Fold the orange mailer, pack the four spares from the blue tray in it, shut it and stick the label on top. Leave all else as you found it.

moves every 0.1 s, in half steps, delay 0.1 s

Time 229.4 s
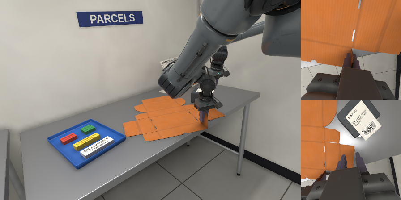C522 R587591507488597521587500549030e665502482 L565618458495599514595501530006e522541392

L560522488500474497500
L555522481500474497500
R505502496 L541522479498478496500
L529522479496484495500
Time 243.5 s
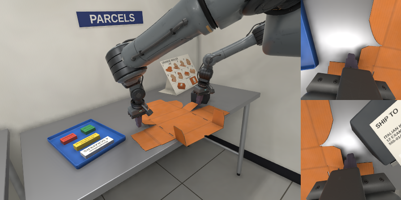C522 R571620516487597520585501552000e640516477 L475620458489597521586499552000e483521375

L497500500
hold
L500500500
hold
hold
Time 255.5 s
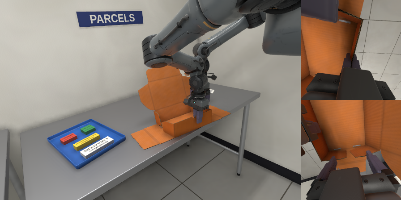C522 R563603480498600504450496586093e626494479 L553614449500600500549500413007e506517401

R501524486
hold
hold
hold
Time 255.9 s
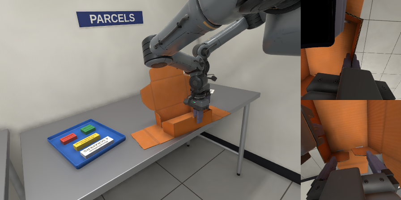C522 R562604479498600504449496586093e626494479 L553614449500600501549500413007e506517401

R510518493
R514516485
R516516482494504495500
R515516484494508495500
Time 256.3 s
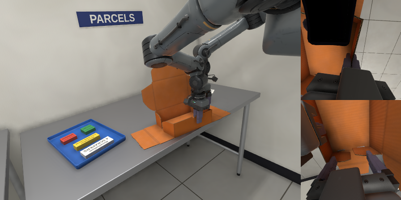C522 R564604478499600503450497587093e626495479 L553614449500600501549500413007e506517401

R513516483
hold
R508516483
hold
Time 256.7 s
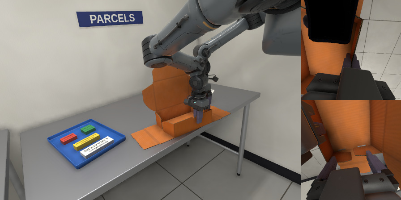C522 R564605477500600502452498588093e626495479 L553614449500600501549501413007e506517400

hold
R505518486 L499508502500496500515
R504522488494500498500
hold
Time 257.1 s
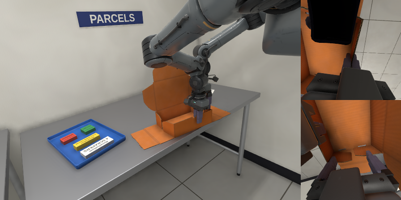C522 R565605477500600502452499588092e626495479 L553614449500600501549500413007e506517400

L499500502
L497452500e487466510
L492400494500496500500e470414520
L454402485499490502500e450388507
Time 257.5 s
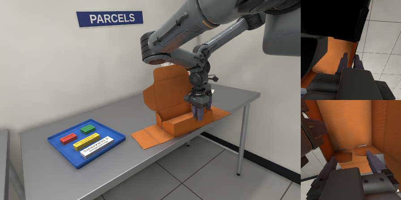C522 R565605477501600500452500588093e626496479 L552604450500600501551501414022e502508402

L415436470497480500478e431416472
L388472462498458499500e421462442
L376496461498438499500
L374508461498428499500
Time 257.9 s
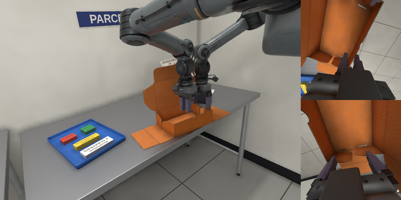C522 R565605477501600500452501588093e626496479 L530595443500600501575501433018e486497392

L372512463500426500500
L374520467499428502500
L376530471499428502500
L378538472500426500500e474512448
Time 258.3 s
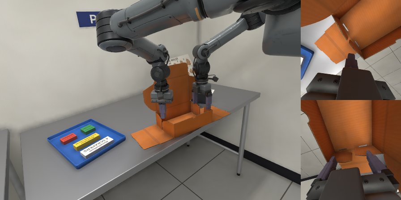C522 R565605477501600500452501588093e626496479 L502600436499600500599500484000e475500375

L378542472500426500500
L377544474500428500500
L383548476500432500500
L406568481502452501500
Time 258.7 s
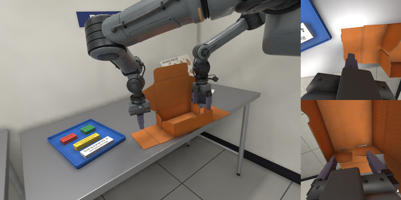C522 R565605477501600500452501588093e626495479 L475610431500600499592500539000e473504367

R500522493497500500497 L439584488502476501500
L475568493
L496536499
L502514501
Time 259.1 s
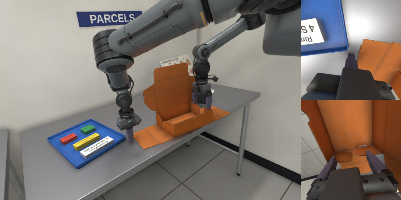C522 R565605477501600500452501588089e626496479 L466623430500600500587500549000e476512369

L501506498499500502500
hold
L501500498500500500500
hold
hold
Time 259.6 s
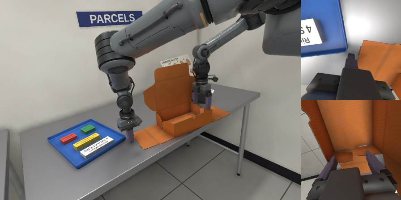C522 R565605477501600500452501588089e626496479 L467624430500600500587500549000e477512370

hold
hold
hold
L498500493
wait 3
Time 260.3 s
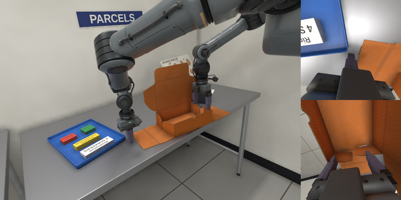C522 R565605477501600500452501588089e626496479 L466623430500600500587500549000e476512369

L515502507e503496510
L527502513
L524502511
L510500500
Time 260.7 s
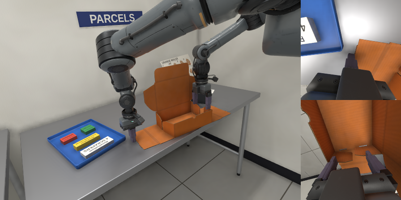C522 R565605477502600500452501588089e626496479 L469624431499600500587501549000e477512371

L512494501
R503520492 L512486501
L516474505503502492500
L520464507508502486540
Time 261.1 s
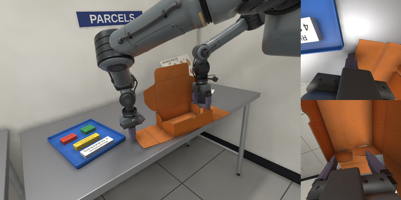C522 R565605476501600500452501587089e626496479 L470620431500600500587500549000e476510370

L527460511511502479540
L532462514517502471540
L530478513538498461540
L526496509556494457540
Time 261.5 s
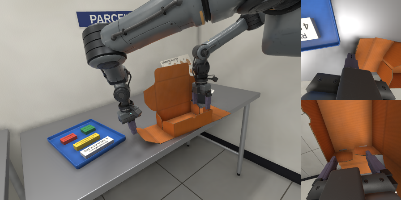C522 R564605477501600499452501588090e626496479 L474612435520597517584475547016e471508359

L518504503558486464540e487526392
L526500515556482470500
L534484521547482475500
L534466518536484482500
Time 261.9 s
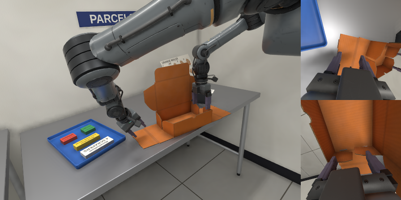C522 R564605476501600499452502588090e626496479 L480612438536576554569439539056e470514339

L540452523527488488500
L555452530516492492500
R505520494 L574460539
L586468546500498503500
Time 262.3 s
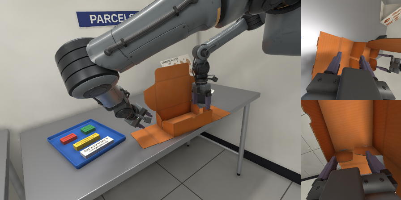C522 R564605476501600499452502588090e626496479 L492601445536566566563430535056e470516334

L592484548493500512500e503508545
L589502545486500525500e506510568
L572514537477500540500
L553522523470500553500
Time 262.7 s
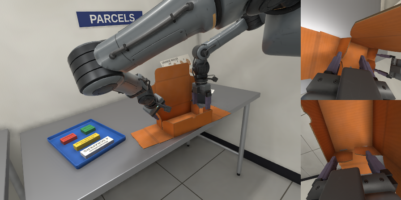C522 R564605476501600499452502588090e626496479 L510601455523578559574447541056e472518348

L527530511468500559500
L509542502469500557486
L495552496475500546500e545512590
L489564491479500534477e543516568
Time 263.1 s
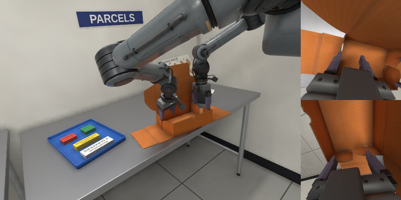C522 R564605476502600498452502588089e625496479 L514606457487590541587490548055e480520369

L487572487483500522500
L487578485486502512467
L489540489492502507500
L496530482494502505480
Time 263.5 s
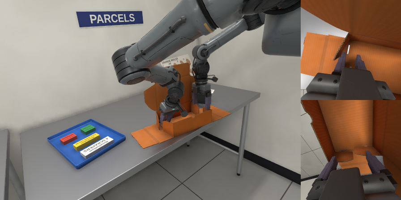C522 R564605477501600499452501588090e626496479 L510616456473591532587509548022e486523377

L494516485498500503500
L487500490500498500488
hold
L498502496
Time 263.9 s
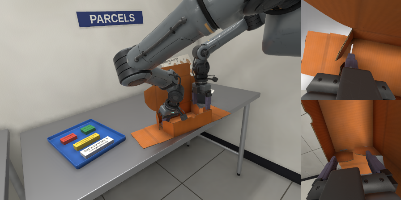C522 R564605476501600499452502588090e626496479 L509618454471591531587511549000e486524376

L501502498500500497500
L501500498501500496500
hold
L501502496
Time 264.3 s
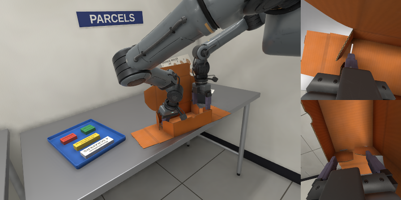C522 R564605476501600499452502588090e626496479 L509618455473591531587509549000e486524376

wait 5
L502502497
hold
hold
hold
L508462496
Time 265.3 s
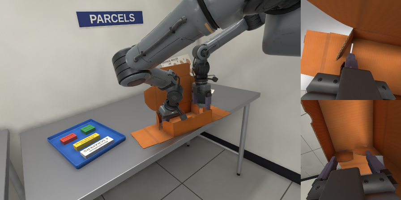C522 R564605476501600499452502588090e626496479 L509618454473591531587509549000e486524376

L515422494498502499500e485472503
L509406492495502486500e476460499
L499412484489500474500
L466446469486500479500
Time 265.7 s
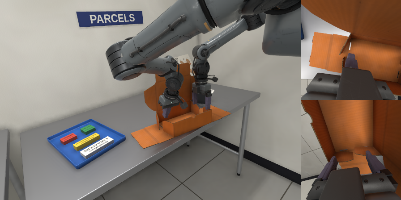C522 R564605476501600499452502588090e626496479 L511602453480593530588504548000e482519375

L436486456486500489500
L422508450486500492500
L424516452486500492500
L424522454486500492500
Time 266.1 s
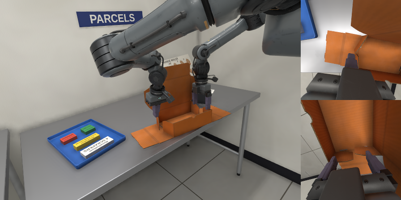C522 R564605476501600499452502588090e626496479 L495599443490598518588500547000e475513365

L424528454486500492500e487488475
L426534456486500492500
L426536459486500495500
L429542458486500495500
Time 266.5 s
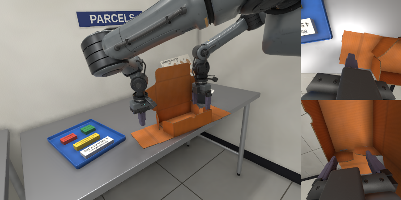C522 R564605476501600499452502588090e626496479 L478606434495600508588500547000e473512360

L436546461488500493500
L456560472489500494500
L477572485492500497500
L496558495
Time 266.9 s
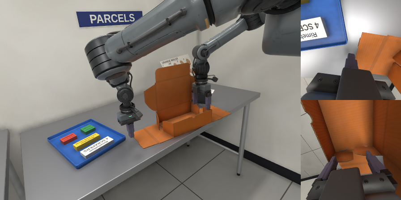C522 R564605476501600499452502588090e626496479 L468617428500600500588500547000e474514362

L507534500
L516516505
L524508511
L523504510
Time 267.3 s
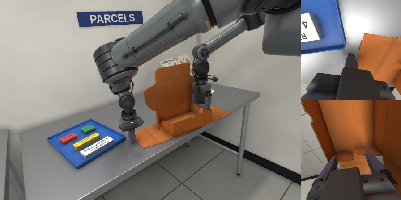C522 R564605476502600499452502588090e626496479 L469624429499600499588501547000e478519366

L518504506
L510498500
L509492502
L507482500502500497500
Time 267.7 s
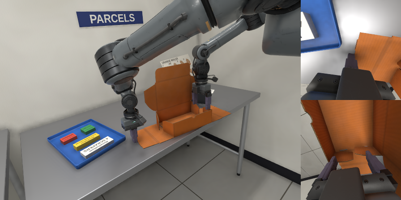C522 R564605476501600499452502587090e626496479 L471623430499600500588501547000e478519366

L509476502504500495500e488484493
L512472504504500491500
L515470507505500486500
L521468509510500480500
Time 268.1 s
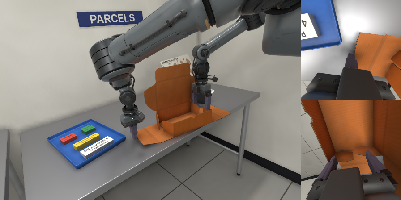C522 R564605476501600499452502587090e626496479 L472617430505600502588495547000e475515363

L527466513515500474500
L533466516518500466500
L541472519522500461500
L544486521523500457500
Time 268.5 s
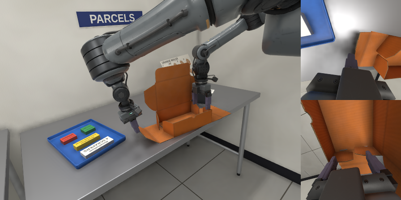C522 R564605476502600499452502587090e626496479 L478610433527595514584469545000e473514357

L543496520524500455500
L526498512517500471500
hold
hold
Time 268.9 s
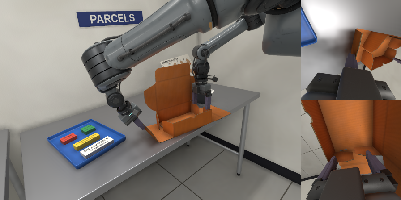C522 R564605476501600499452501587090e626496479 L483609436546585525575448540000e474517356

hold
L495502504517488498540
L488500509535476497540
L488494506541474496540
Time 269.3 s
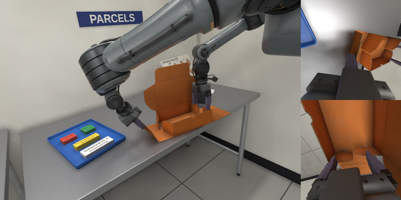C522 R564605477501600499452501588090e626496479 L482609437545580539571442539000e473520347

L495482514541474496540
L516472522534478496540
L538466529524482495536e504506455
L565464540513490500500
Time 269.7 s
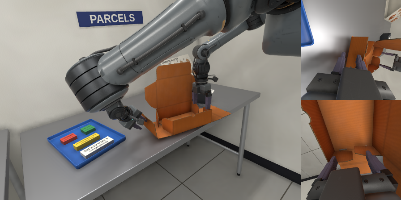C522 R565605477501600500452500588090e626496479 L485604442538566564563430534049e474522331

L583470543502496504500
L593484546493500512500
L593502543486500525500
L579516535477500540500
